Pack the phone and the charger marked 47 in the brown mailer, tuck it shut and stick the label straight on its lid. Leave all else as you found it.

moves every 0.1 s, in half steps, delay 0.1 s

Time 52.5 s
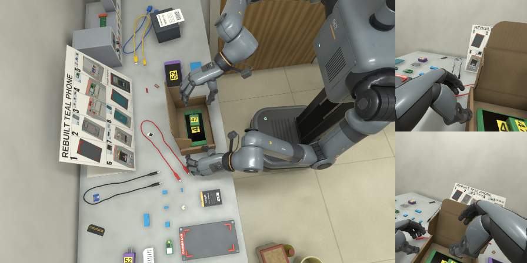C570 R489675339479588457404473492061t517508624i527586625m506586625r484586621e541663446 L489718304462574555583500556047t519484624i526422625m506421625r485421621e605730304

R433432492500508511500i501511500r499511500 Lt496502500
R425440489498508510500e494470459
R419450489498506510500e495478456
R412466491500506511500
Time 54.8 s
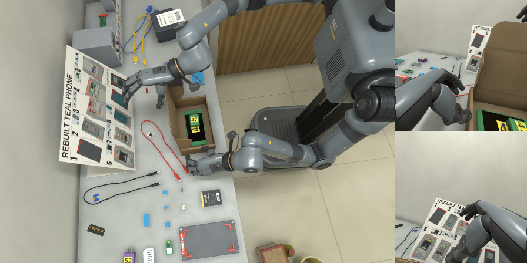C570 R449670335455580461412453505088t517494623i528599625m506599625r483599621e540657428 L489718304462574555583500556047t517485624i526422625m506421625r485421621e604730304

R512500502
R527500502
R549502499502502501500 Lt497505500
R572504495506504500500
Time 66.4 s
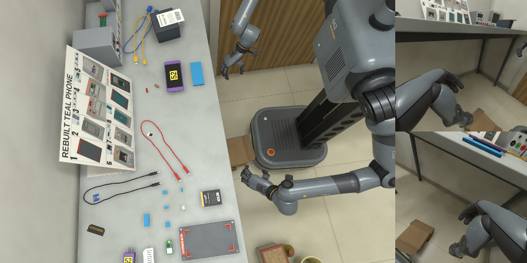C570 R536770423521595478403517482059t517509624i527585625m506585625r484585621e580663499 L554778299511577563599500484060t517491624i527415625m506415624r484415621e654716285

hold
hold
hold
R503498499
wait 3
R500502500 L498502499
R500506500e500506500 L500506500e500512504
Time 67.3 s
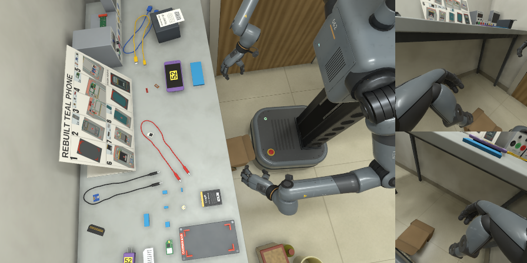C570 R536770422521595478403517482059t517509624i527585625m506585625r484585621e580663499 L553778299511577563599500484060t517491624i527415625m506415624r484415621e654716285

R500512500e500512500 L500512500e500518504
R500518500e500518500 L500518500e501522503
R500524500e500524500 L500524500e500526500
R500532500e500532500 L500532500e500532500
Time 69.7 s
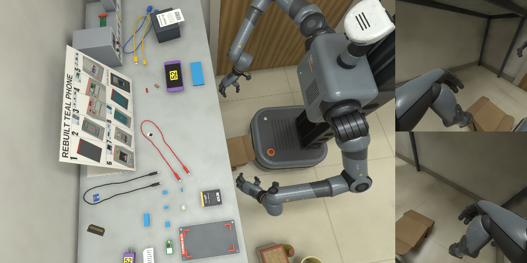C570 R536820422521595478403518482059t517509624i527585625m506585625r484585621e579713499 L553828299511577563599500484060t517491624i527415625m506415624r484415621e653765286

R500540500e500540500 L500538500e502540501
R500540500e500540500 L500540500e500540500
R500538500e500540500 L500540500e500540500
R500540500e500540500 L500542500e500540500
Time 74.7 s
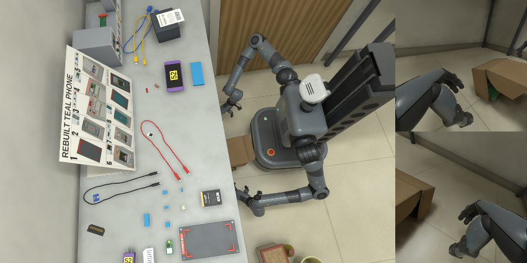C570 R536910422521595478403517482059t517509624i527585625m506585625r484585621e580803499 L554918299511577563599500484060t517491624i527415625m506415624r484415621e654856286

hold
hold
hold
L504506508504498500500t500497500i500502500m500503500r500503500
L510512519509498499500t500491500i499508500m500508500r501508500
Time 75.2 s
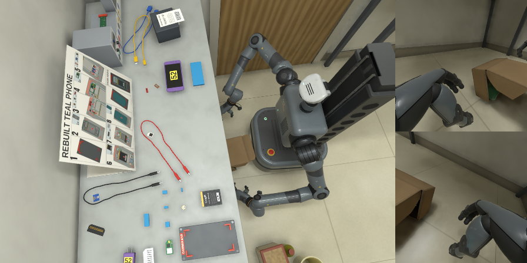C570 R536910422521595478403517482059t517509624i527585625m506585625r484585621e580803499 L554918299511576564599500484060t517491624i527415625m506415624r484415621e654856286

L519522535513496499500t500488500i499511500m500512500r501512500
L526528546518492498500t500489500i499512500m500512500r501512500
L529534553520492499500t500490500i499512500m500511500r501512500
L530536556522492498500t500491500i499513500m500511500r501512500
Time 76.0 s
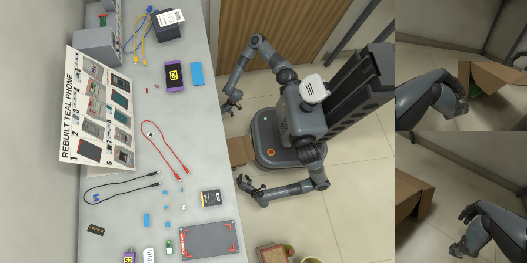C570 R536910422521595478403517482059t517509624i527585625m506585625r484585621e580803499 L564929320505556582600500494013t517468624i525438625m506439624r486438621e660861300

L509510516506498500500t501491497i499507498m500504499
Lt500499500i500501500m500501500
L500500500500500500500
L500500500i500497501
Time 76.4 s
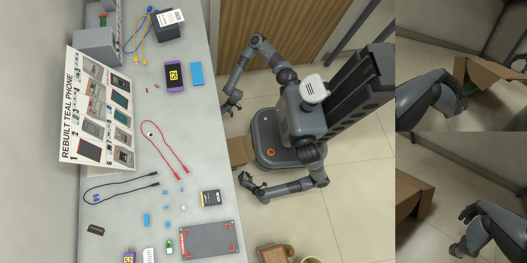C570 R536910422521595478403517482059t517509624i527585625m506585625r484585621e580803499 L566931323504553585600500496006t517464623i524442624m506441624r486440621e660861302

L499500504
L498500512
L495500524
L494500534
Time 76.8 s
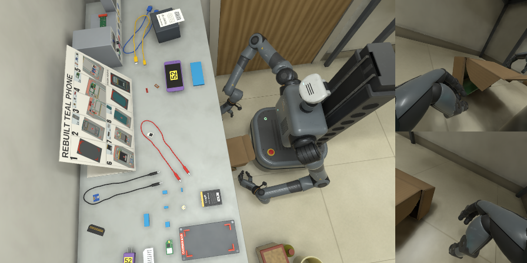C570 R536910422521595478403517482059t517509624i527585625m506585625r484585621e580803499 L565931325503553585600500496009t517466624i525440625m506441624r486440621e661861303

L492496538
L491494535
L490488526
L490482515
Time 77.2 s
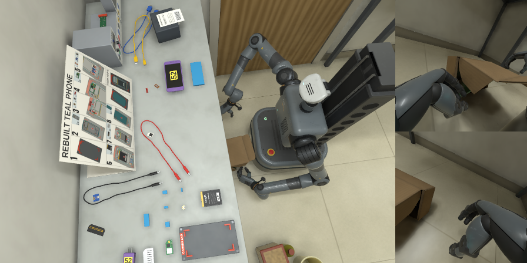C570 R536910422521595478403517482059t517509624i527585625m506585625r484585621e580803499 L563930333504553585600500496010t517466624i525440625m506441624r486440621e661862305

L486480503
L481480499
L480480497502500501500
L478482496
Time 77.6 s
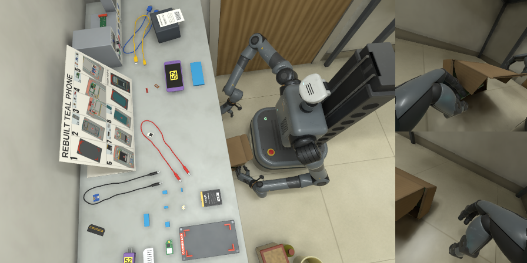C570 R536910422521595478403517482059t517509624i527585625m506585625r484585621e580803499 L560926334504553585600500496010t517466624i525440625m506441624r486440621e660862304

L476482495
L476482495
L476484495i500500499
L476488495
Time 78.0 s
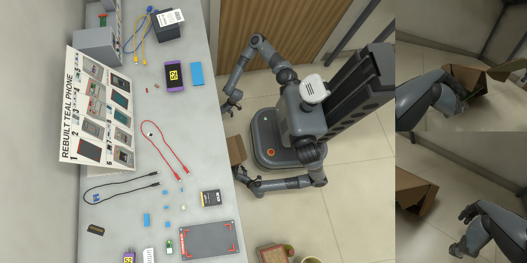C570 R536910422521595478403517482059t517509624i527585625m506585625r484585621e580803499 L555922333504553585600500496009t517466624i525440625m506441624r486440621e657863302

L474488495
L474488495
L474490495
L474492495i500500501
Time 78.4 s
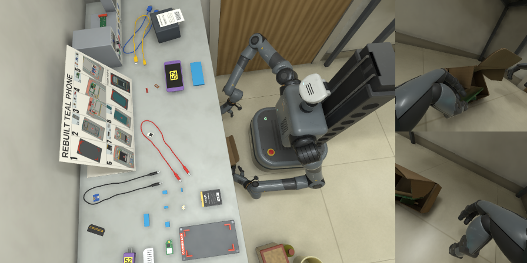C570 R536910422521595478403517482059t517509624i527585625m506585625r484585621e580803499 L549920331504553585600500496009t517466624i525440624m506441624r486440621e653864300

L474494495
L472494494
L476494491
L480492486
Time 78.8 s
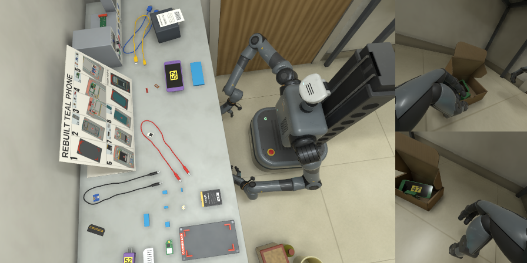C570 R536910422521595478403517482059t517509624i527585625m506585625r484585621e580803499 L543918330504553585600500495009t517466624i525440625m506441624r486440621e649866299

L493486478
L505478468
L515474461
L520474458
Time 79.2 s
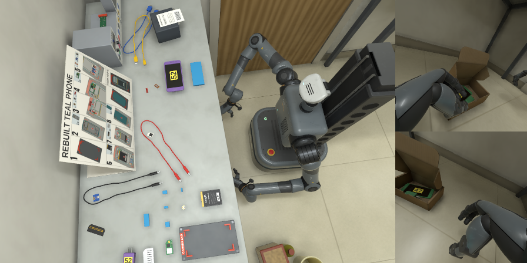C570 R536910422521595478403517482059t517509624i527585625m506585625r484585621e580803499 L543914324503553585600500496009t517466624i525440625m506441624r486440621e650864296

L519480466
L512486479
L506494489
hold
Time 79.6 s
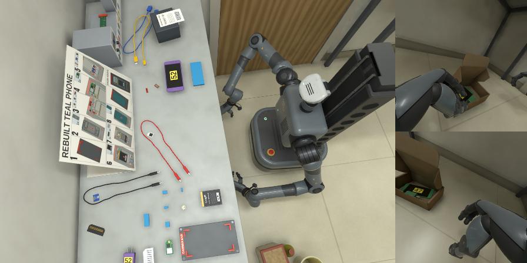C570 R536910422521595478403517482059t517509624i527585625m506585625r484585621e580803499 L546911318503553585600500496009t517466624i525440625m506441624r486440621e652862294

L500500500
hold
B499500500
B492500500
B480500500
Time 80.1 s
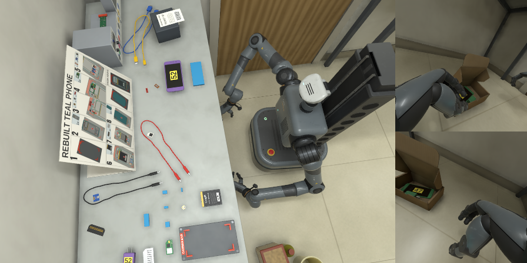C570 R536910422521595478403518482059t517509624i527585625m506585625r484585621e581803499 L547911318503553585600500496009t517466624i525440625m506441624r486440621e653862294

B465500500
B453500501
B445500501
B441500501
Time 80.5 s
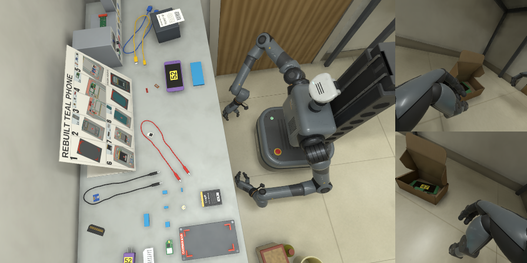C570 R553910423521595478403518482059t517509624i527585625m506585625r484585621e600803500 L563911319503553585600500496009t517466624i525440625m506441624r486440621e672862295

B441500500
B445500500
B453500500
B464500501
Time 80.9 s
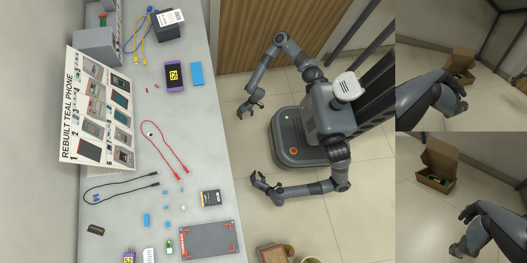C570 R577910424521595478403517482059t517509624i527585625m506585625r484585621e623803501 L588910320503553585600500496009t517466624i525440625m506441624r486440621e696862296

B477500501
hold
hold
R499502497m500499500 B500500500
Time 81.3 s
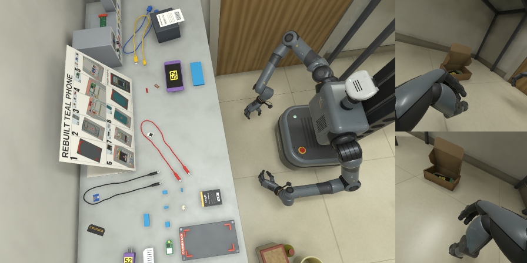C570 R586910424521595478403517482059t517509624i527585625m506585625r484585621e629803501 L596910320503553585600501496009t517466624i525440625m506441624r486440621e702862297

R492502486499500502500t500505500i500495500m500495500r501494500
R485504471500500504500t500510500r501490500
R473510447502500507500i500495500m500495500r500495500
R461512426502500511500t500503500i500495500m500495500r500496500
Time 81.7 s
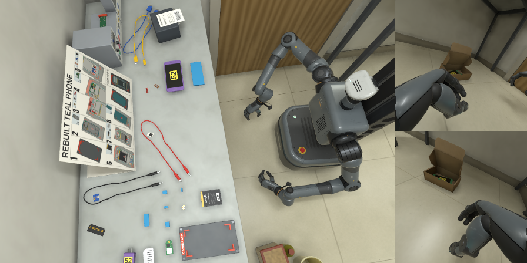C570 R583911420519596478403516482049t517515624i527580625m506581625r485578621e625808498 L596911320503553585600500496009t517466624i525440625m506441624r486440621e702862297

R455514413501498513500t500502500i500495500m500495500
R453514408501498513500t500506499m500498500
R451514407501500515500t500501500m500498500
R449514407501500515500
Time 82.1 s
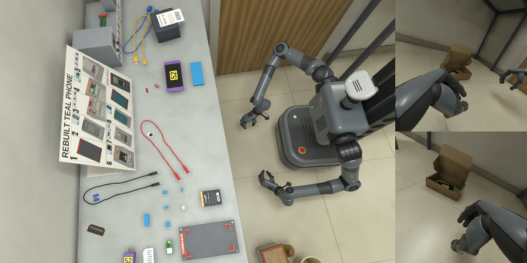C570 R573914401511597479402507481039t517520624i526575625m506576625r485576621e615821487 L596911320503553585600500496009t517466624i525440625m506441624r486440621e702862297

R451516407501498515500t500498500
R451516407501498515500
R451516407501500515500
R449514407501500515500
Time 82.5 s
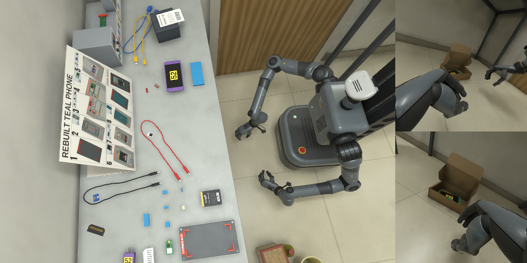C570 R562918381501598480402497480040t517519624i526575625m506575625r485576621e607832470 L596911320503553585600500496009t517466624i525440625m506441624r486440621e702862296

R451514407501500513500
R451516407501498513500e473518400
R452516405501498515500e462488384
R451516407501500515500e462470373
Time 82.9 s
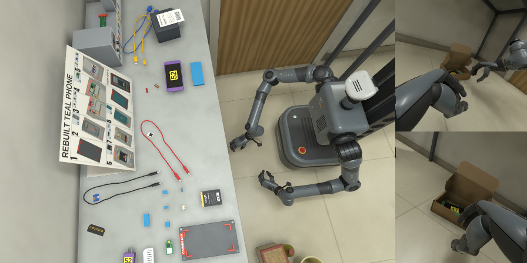C570 R551921360491598480403487480040t517519624i526575625m506575625r485576621e600835448 L596910320503553585600500496009t517466624i525440625m506441624r486440621e702862297

R451512414501500515500e478476375
R456512422501498513500e500490385
R466508441500498511500e511498412
R479506460500500506500e513502443
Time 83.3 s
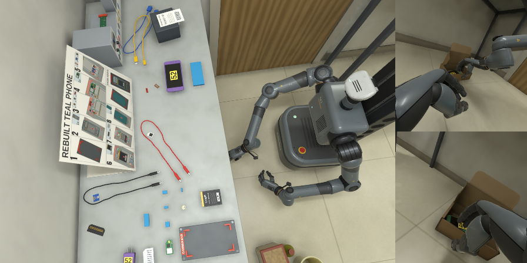C570 R542924341482597481405478479040t517519624i526575625m506575625r485576621e599832423 L596910320503553585600500496009t517466624i525440625m506441624r486440621e702862297

R489504483500500504500
hold
R499500502
R500500500
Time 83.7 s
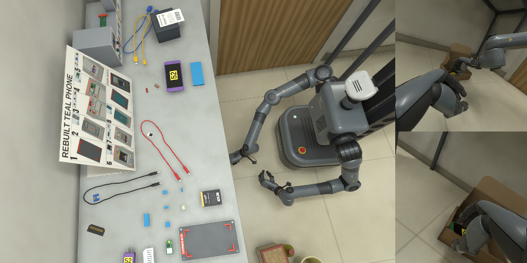C570 R540925338480596481405476478040t517519624i526575625m506575625r485576621e600832420 L596911320503553585600500496009t517466624i525440625m506441624r486440621e702862297

hold
R498508499501500496500
R496516500502502494500
R496528500501502492500
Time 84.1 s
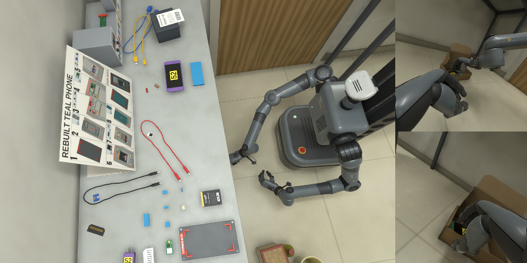C570 R539927338482597482405478479040t517519624i526575625m506575625r485576621e601833418 L596911320503553585600500496009t517466624i525440625m506441624r486440621e702862297

R498536499501500492500
R498540499502500494500
R498542499
R498540499
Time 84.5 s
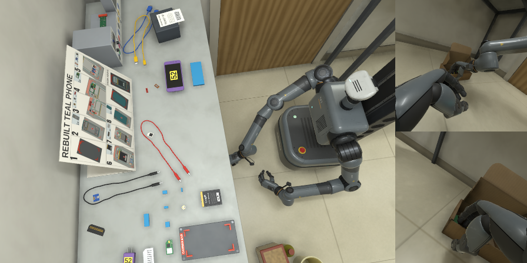C570 R539935338486598483404483479040t517519624i526575625m506575625r485576621e606838411 L596911320503553585600500496009t517466624i525440625m506441624r486440621e702862297

R500534500500500500500
R499524504
R497516508
R493508512
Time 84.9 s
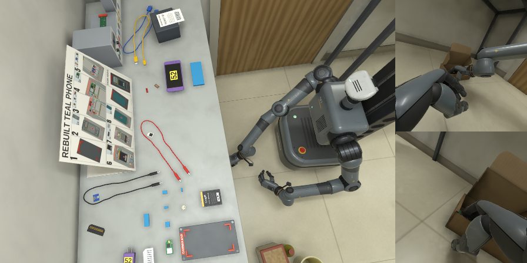C570 R539941339486598483404483479040t517519624i526575625m506575625r485576621e613841403 L596911320503553585600500496009t517466624i525440625m506441624r486440621e702862297

R491502518
R489500524
R490500522
R490500522
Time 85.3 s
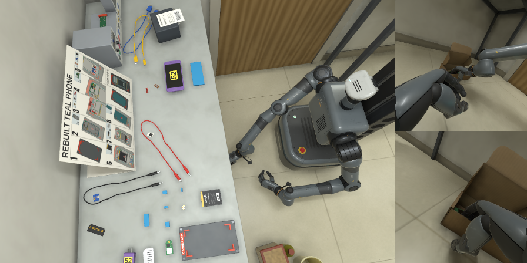C570 R537941343486598483404483479040t517519624i526575625m506575625r485576621e610841408 L596911320503553585600500496009t517466624i525440625m506441624r486440621e702862297

R489500524
R490500522
R488498521
R489498517
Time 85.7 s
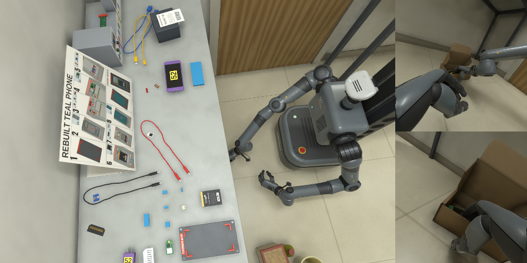C570 R534941347486598483404483479040t517519624i526575625m506575625r485576621e608840412 L596911320503553585600500496009t517466624i525440625m506441624r486440621e702862297

R493496514t500503500i500497500m500497500r500496500
R496488505499500504500t500505500i500495500m500495500r501494500
R496482500497500508500t500505500i500495500m500495500
R500480496497500508500t500504500i500495500m500494500r501494500e485484512
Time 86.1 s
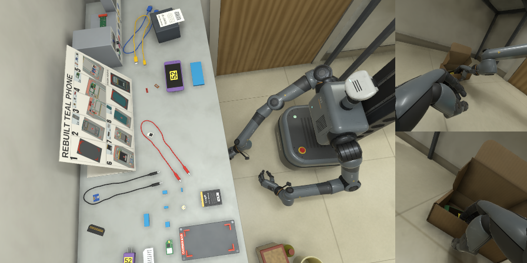C570 R533939349483597482404480479031t517523624i526571625m506570625r485571621e605839416 L596911320503553585600500496009t517466624i525440625m506441624r486440621e702862297

R501482496499500508500t500504500i500495500m500494500r501494500e487478501
R501488498t500504500i500495500m500494500r501494500e490484498
R502496501t500504500i499495500m500494500r501494500e494492500
Rt500504500i499495500m500494500r501494500
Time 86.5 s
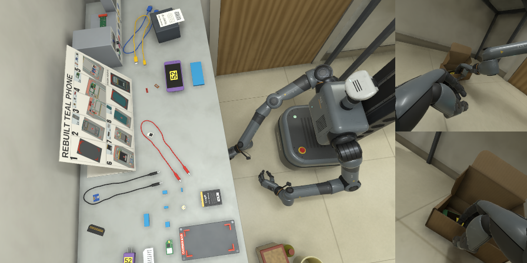C570 R533936349480596481405476479020t517527624i525565625m506563625r486563621e603836416 L596911320503553585600500496009t517466624i525440625m506441624r486440621e702862297

Rt500505500i499494500m500494500r501494499
Rt500505500i499494500m500494500r501494499
Rt500505500i499494500m500494500r501494500
Rt500505500i499494500m500494500
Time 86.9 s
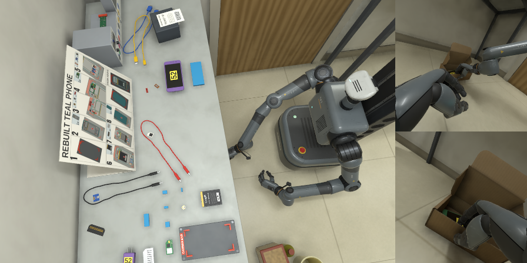C570 R533936349480596482405476479007t517533624i524558625m506556625r487556621e603836416 L596911320503553585600500496009t517466624i525440625m506441624r486440621e702862297

Rt500505500i499494500r500496500
Rt500502499i500498499m500499499r500495500
Rt501509497i500495497m500498498r500495500
R500498500t502520492i499490495m500495497r500497498
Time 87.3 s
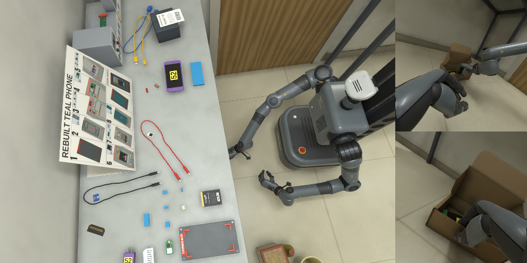C570 R533936349480596482405476479001t517535624i524552624m506552624r487551622e603836416 L596911320503553585600500496009t517466624i525440625m506441624r486440621e702862297

R500496500t504530486i499485493m500492496r500494497
R500492500t504528487m500492496
R500486500r500495498
R500476500i499485493m500491496r500494497
